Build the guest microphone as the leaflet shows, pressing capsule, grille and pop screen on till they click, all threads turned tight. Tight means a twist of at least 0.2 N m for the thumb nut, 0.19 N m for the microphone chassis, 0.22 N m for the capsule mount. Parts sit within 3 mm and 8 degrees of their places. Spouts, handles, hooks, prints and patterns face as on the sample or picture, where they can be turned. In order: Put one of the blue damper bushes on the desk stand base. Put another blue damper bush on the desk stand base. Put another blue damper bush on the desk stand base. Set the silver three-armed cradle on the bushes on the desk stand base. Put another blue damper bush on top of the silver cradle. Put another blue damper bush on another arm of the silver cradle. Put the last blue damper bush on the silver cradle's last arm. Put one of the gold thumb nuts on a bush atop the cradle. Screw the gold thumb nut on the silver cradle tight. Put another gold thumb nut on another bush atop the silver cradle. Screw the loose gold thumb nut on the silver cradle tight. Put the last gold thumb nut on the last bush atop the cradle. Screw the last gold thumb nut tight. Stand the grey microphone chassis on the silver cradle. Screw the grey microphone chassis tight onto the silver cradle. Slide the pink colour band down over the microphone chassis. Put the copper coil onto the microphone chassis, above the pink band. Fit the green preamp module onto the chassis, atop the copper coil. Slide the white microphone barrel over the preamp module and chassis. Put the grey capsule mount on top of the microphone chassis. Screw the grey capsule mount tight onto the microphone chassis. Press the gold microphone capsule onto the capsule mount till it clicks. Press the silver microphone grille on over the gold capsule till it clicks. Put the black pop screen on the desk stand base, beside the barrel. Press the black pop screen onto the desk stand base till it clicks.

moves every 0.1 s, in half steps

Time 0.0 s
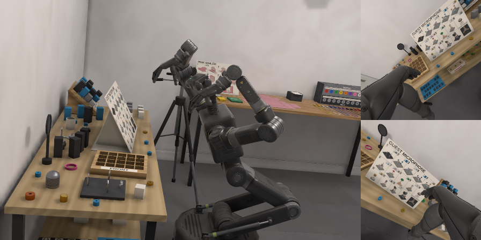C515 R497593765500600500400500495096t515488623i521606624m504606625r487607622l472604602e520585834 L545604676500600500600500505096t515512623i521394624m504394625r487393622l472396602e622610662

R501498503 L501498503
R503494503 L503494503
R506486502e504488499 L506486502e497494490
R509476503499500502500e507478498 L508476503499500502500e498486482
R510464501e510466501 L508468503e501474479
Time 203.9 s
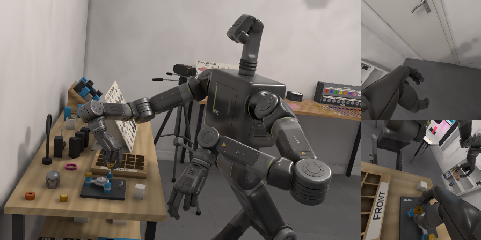C515 R456650598500600500589500454019t515527624i524561625m507560625r490542556l478542551e477611667 L521638506500600500552500586045t515483624i524423626m507424626r490460566l478461560e600594485

Rt502513497r499501500
hold
hold
R500500500
R500504500
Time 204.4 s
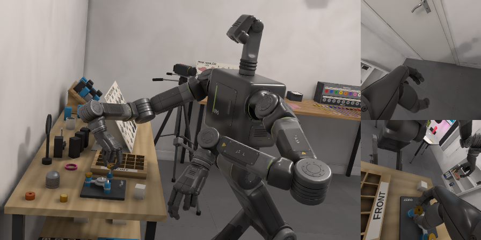C515 R456650598500600500589500454019t515527624i524561625m507560625r489543556l478542551e477611666 L521638506500600500552500586045t515483624i524423626m507424626r490460566l478461560e600594485

R502510500
R502514502
hold
hold
hold
hold
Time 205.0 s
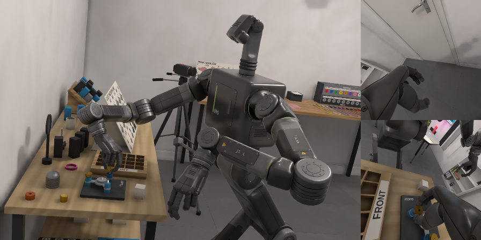C515 R456652598500600500589500454019t515527624i524561625m507560625r489543556l478542551e477611666 L521638506500600500552500586045t515483624i524423626m507424626r490460566l478461560e600594485

R502504502t502515496i498492498m499493498
R502510502500504500500t502519495i498490497m499492497
R500508502500522500500t502520494m499491496
R500502502500546500500t502521494i498488496m500491496
R500498502500576500500
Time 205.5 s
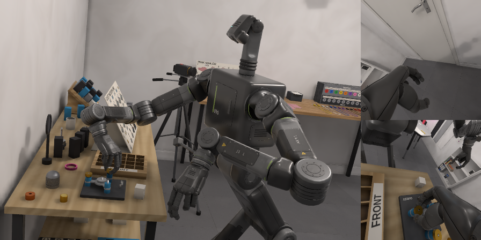C515 R456654597500600501577500436018t515527624i524561625m506559625r489543556l478542551e479614670 L521638505500600500552500586045t515483624i524423626m507424626r490460566l478461560e600594485

R500498502500600500500
R500500502498612502500
R502500502498612502500
R502498502500610500500
R502500502500608500500
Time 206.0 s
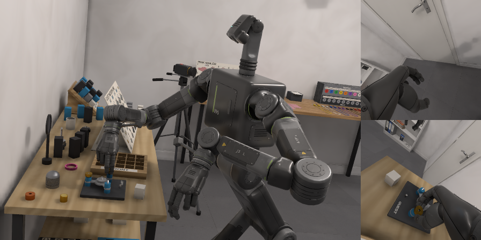C515 R456654597500600501500501400018t514527624i524560625m507560625r489543556l478542551e489622687 L521638506500600500552500586045t515483624i524423626m507424626r490460566l478461560e600594485

R502500502500608500500e545542508
R502500502500610500500
R502500502500612500500
R502500500500614500500t506521494m499489496
R502500500502614500500
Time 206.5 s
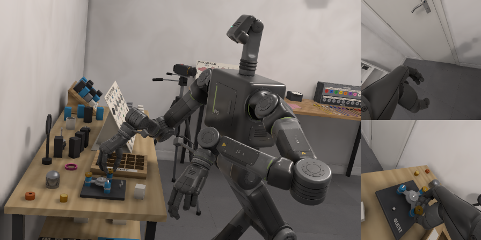C515 R455654598501600499417500444018t514527624i524560626m506560626r489543556l478542551e500634681 L521638506500600500552500586045t515483624i524423626m507424626r490460566l478461560e600594485

R504500501502612500500
R504500501502592500500
R504500499502566500500
R504498499502536500500
R504498499502514498500
